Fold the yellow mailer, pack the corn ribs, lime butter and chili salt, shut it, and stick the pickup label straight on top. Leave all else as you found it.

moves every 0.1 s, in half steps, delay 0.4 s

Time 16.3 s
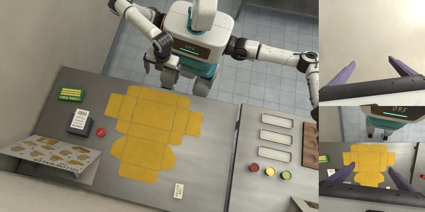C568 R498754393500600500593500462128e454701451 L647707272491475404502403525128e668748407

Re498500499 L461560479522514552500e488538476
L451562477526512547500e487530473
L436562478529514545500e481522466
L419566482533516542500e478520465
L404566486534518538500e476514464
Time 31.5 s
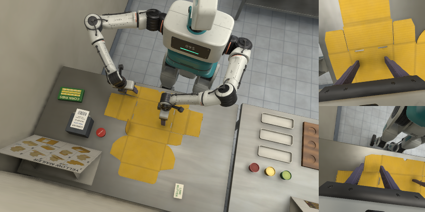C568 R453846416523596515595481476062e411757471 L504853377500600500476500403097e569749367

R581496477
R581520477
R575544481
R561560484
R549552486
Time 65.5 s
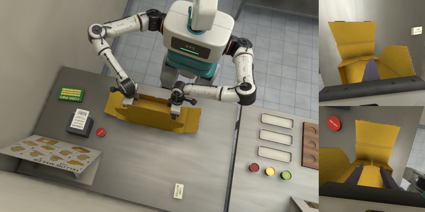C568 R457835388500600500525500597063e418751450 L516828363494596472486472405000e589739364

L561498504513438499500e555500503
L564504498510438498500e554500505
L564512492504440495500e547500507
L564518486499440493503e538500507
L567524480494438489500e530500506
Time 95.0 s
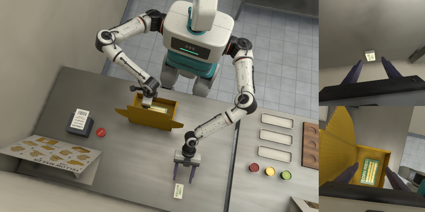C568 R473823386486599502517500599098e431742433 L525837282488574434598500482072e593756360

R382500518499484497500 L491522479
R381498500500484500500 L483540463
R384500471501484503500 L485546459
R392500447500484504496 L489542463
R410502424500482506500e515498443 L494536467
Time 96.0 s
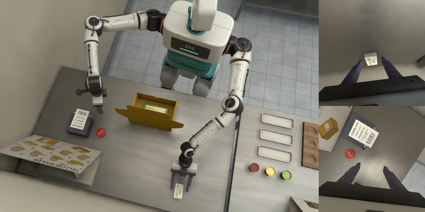C568 R411823382489599499486500599085e414749460 L522849271488575435598500482072e582769362

R515560437
R511552459497498503500
R507532479 L500498500500500500460
R504510491 L500498500500500500460
L500500500500500500490
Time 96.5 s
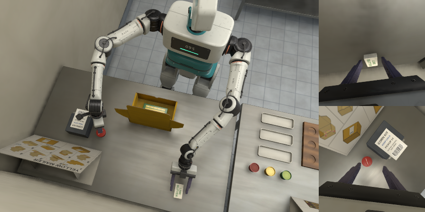C568 R411833356484599497473499596085e427755434 L522851269488574434598500481071e580772362

L500500500500500500490
L500500500500500500490
hold
hold
hold
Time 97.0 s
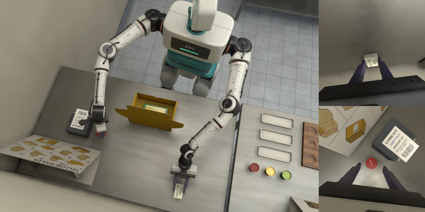C568 R412839352483598495472500596085e431760429 L522851269488574434598499481044e579773362

hold
L500472500
L501442503
L505426509
L510422517
L519416534502504501500e559426494
L529416555502510501500e581418499
L544444577500520500500e610434507
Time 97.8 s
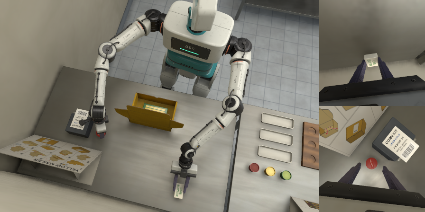C568 R412839352483598495472500596085e431760429 L522843270488574434598499481044e582768362

L552476593501530498500e624456514
L557494602503536499500e629476523
L558500606503538499500e629490534
L557502608503538499500e629516543
L557500608503540499500e625524554
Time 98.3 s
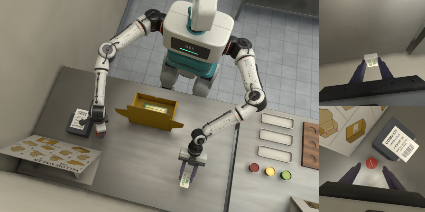C568 R412839352483598495472500596085e431760429 L530823284480573435595499470044e602750361

L558500606502540501500e618522566
L555500607502540501500e610538574
L547500611503540499500
L538502613503540499500
R500502500 L513502616502542501500
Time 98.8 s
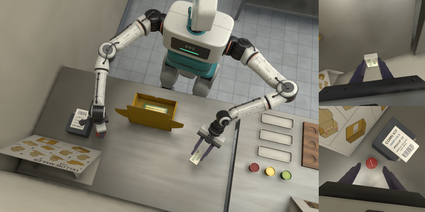C568 R412839352483598495472500596085e431760429 L546822314459574447578499438044e638749372

L486500618500542500500
L460502611501540498500
L440504603503538499500
L424504590502538501500
L417502576502536501500
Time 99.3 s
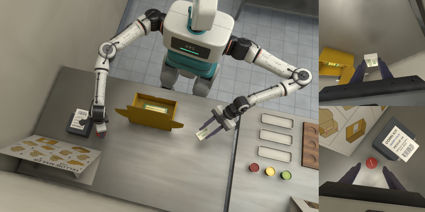C568 R412839352483598495472500596085e431760429 L554822345442574466550500413044e662759392

L413504559500534500500
L410504545500532500500
L408504533502530501500e408476436
L407504522501528503500e399478445
L406506517499528502500
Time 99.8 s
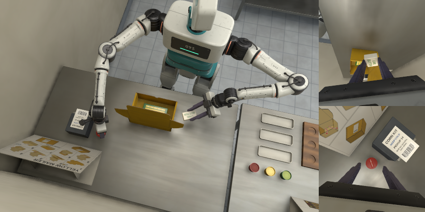C568 R412839352483598495472500596085e431760429 L535822369434575489516500401044e655756384

L407506516499528502500
L418504514499524502500
L438502509499518502500
L466500503
L489500500500502500500
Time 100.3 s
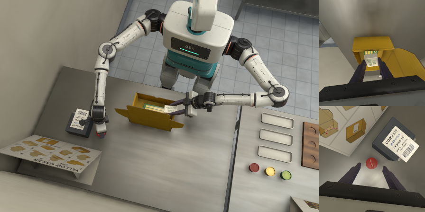C568 R412839352483598495472500596085e431760429 L509824378434575509487500401044e628751366

hold
hold
hold
hold
L499526502
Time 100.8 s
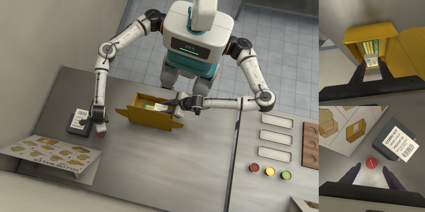C568 R412839352483598495472500596085e431760429 L498825379435575516476500403044e613753362

L497554503e483518495
L495562502
L497558501
L499546502
L499534502
L499526502
L500522500500500500518
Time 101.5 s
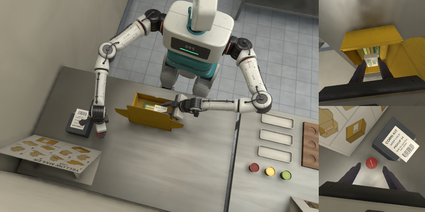C568 R412839352483598495472500596085e431760429 L497834380435575516476500403044e610757361

hold
L500504500
hold
hold
hold
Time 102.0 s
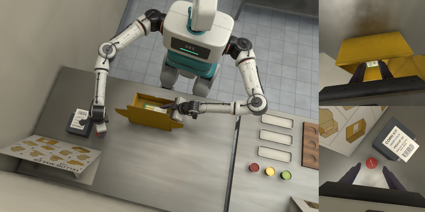C568 R412839352483598495472500596085e431760429 L497844380435575516476500403044e608762360

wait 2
L513476495e516478502
L525448493
L511424500499500497500
L495414507496500488500
L502426510492500466500
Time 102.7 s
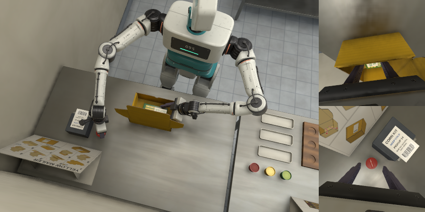C568 R412839352483598495472500596085e431760429 L497844380435575516476500403062e608763360

L521448513489500448500e424404516
L537468511486498440500e407406526
L548480509486494436500
L561480499490480442500
R500504500 L571478490492464451500
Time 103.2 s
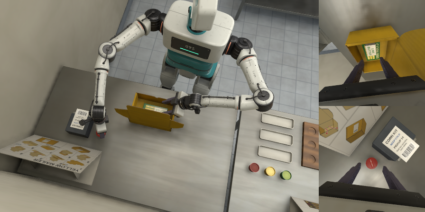C568 R412839352483598495472500596085e431760429 L500825380445582513476500403062e608748362

R497522497 L575480481498450469500e502460520
R493540495 L573482476501438487503e542468513
R493546495 L571482471500434496500e565474510
R495540496 L569482470500434500504e569480511
R494536498 L563480468499434502500e567482515
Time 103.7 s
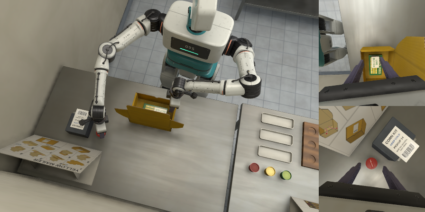C568 R412839352483598495472500596085e431760429 L514818381495600500492500400062e589728369

R494532500500498500460 L557480461497434501503e562484517
R496520498500498500460 L546480446495436502500e551486517
R499506497500500500460 L535480432490436504503e538486518
L517478416484438508500e527496509
R502500501500500500460 L503478408481442509500e513506499
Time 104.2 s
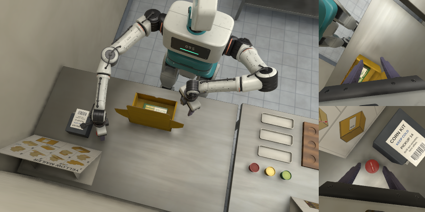C568 R410850351483598495472500596085e433766427 L534812373499600499552500415066e606721373

R500500500500500500460 L497482419484452508500
R499500502500500500490 L495488439486464507500e497504497
R500500500498500499490 L497494466492480503500e498504495
R500500500500500500490 L500498489497494501503e499502497
R500500500500500500500 Le502500501
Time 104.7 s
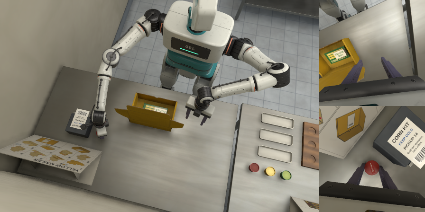C568 R410852351483598496472500596054e434768426 L542806353496599487592499460072e615719376

hold
hold
hold
hold
hold
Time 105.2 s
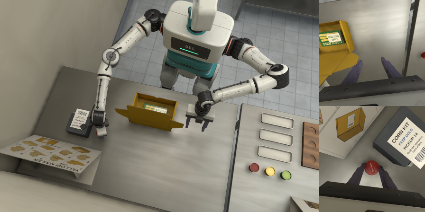C568 R410852351483598495472500596054e434768426 L541805345495598480597500477072e615720375

R500472500
R499444502e492464508 Le498500499
R499430508e486454512
R498426516
R494416530500502500500
R491410548500504500500
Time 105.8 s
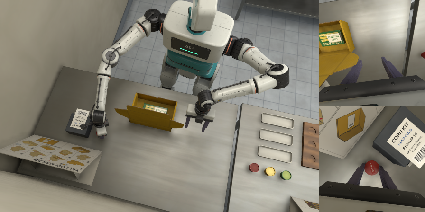C568 R409850351483598495472500596054e433767427 L541805345495598480597500476075e615720375

R488430577501510498500
R487458600503516499500e452464590
R501482608503520499500
R525494608503520499500
R555498596503518499500
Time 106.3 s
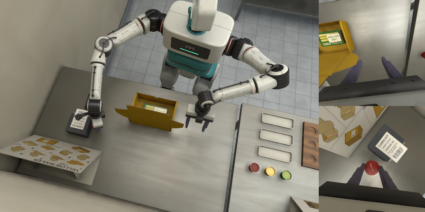C568 R408828358482598494473501596054e426753436 L541805345495598480597500476075e615720375

R579500580503518499500
R595502563503518497500e496490526
R601504544503518497500
R599504522503516499500
R599504502501514498500
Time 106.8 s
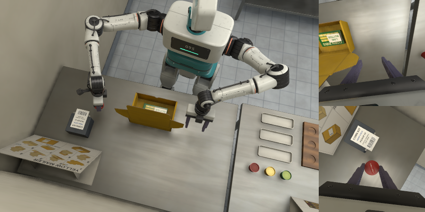C568 R412822386482598497489501599054e414748462 L541805345495598480597500476075e615720375

R596506488501514498500
R593506478501514498500e531482431
R591506473501512498500e536482428
R591504473501512498500e541488428
R591504473499512497500e547492429
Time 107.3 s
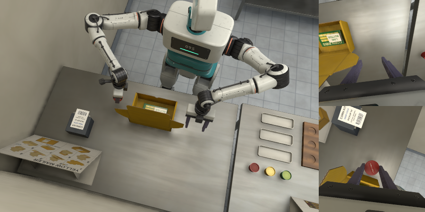C568 R439822395482598500505500600054e415746460 L541805345495598480597500476075e615720375

R587506473498512499500e546494437
R575504477498510499500e544496445
R557502482501508498500
R530502491
hold
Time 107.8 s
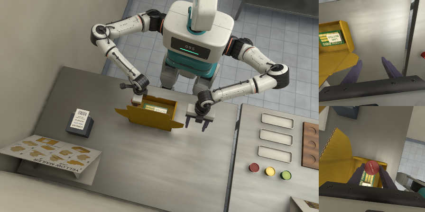C568 R465824389483598503518500598054e426742440 L541805345495598480597500476075e615720375

R500500500498500499500
hold
R500498500
hold
hold
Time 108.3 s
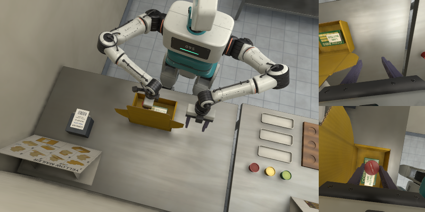C568 R477825385483598505524499597054e434742431 L541805345495598480597500476075e615720375

R500528500
R503556499
R503568497
R503566497
R503552499500498500500e507520488
R503536499
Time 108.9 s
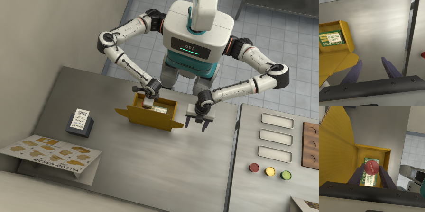C568 R477827385483599504524500597054e434743430 L541805345495598480597500476075e615720375

R500526500
R499524502500500500518
R500514500
hold
hold
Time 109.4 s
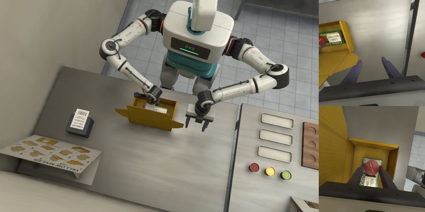C568 R478842384483598504523500597054e435750427 L541805345495598480597500476075e615720375

hold
hold
hold
hold
R503474499
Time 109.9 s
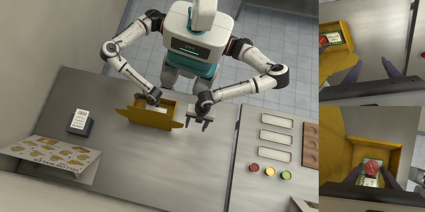C568 R478846385483598504523500597072e435752426 L541805345495598480597500476075e615720375

R505444498
R502420501
R491410507499500497492e485452531
R465418527497502486500
R440432545495506476489
R423452546494524478500
R414468536497544486500
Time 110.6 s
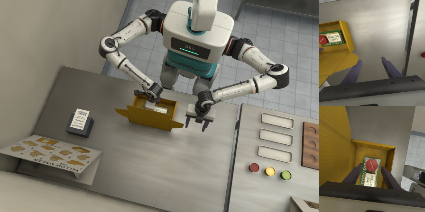C568 R479832384483599504523500597072e435747428 L541805345495598480597500476075e615720375

R419478523499556493500
R424480512501562498503e482498553
R426482506502566501500e490492539
R429482505501566503505
R429482499499564502500
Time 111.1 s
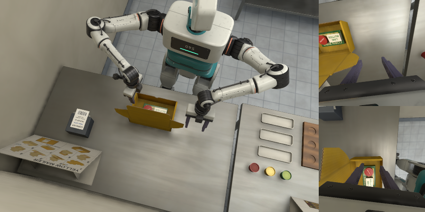C568 R460817394500600500545500589061e418744454 L541805345495598480597500476075e615720375

R431482489496564500508
R435480473492564499500
R441480454487562499503
R448480433483560499500e507488483
R457480421480558501500e511482474
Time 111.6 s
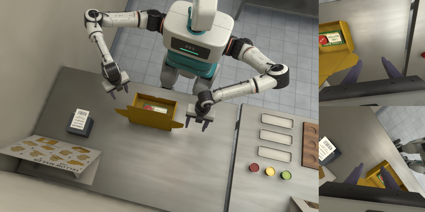C568 R440812395500600499589500545069e414744466 L541805345495598480597500476075e615720375

R465482427480548501500
R475486444485534500500
R487492469491518501500
R496498490497504503503
hold
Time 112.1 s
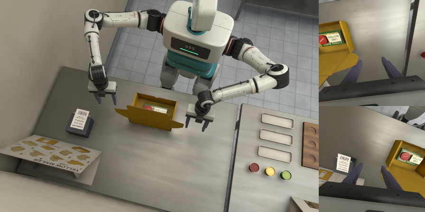C568 R425806379498599485599501488072e415743464 L541805345495598480597500476075e615720375

hold
hold
hold
hold
hold
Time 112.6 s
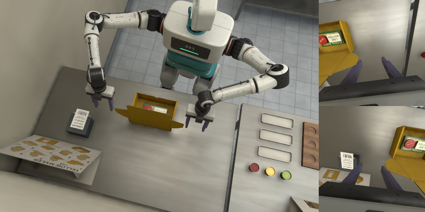C568 R422805373495598480597501477072e416742461 L541805345495598480597500476075e615720375

R507500499 L493500501
R513500499 L486500503
R514500497500502500500 L484500502
R513500499 L486500503
R514500508501500498500 L491500511
R515500515 L493500521502502501500
R519500521506496496500 L492500529506504500500
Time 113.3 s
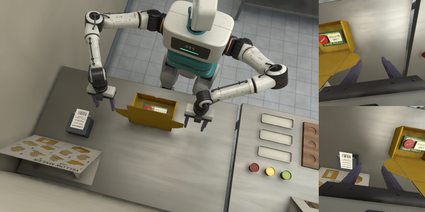C568 R424805373495598480597501477075e416742461 L539805345495598480597500476075e614720375

R523500523510490496500 L489500532512510498500
R532500522517472496500 L481502535517528496500
R541502517521452496500 L473504534519548495500
R542504504519438497500e515492463 L465506522518562494500e466520482
R538504492515430500500e518494457 L461506510514570493500
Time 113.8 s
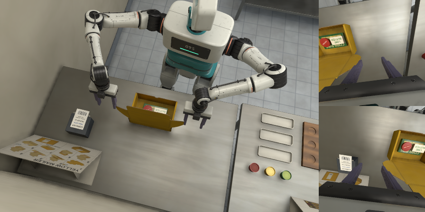C568 R427805377495598483597501477074e416742462 L539804350497598483597499475073e612720375

R535504484510428502500e518496456 L462502504508572492500
R533502479506428500500e519498460 L462500497504572495500
R531500476504426502500e516502466 L461500495503572499500
R531500476502426501500e515502469 L459500494502572501500
R533500477500428500500e513504473 L459500494499572502500
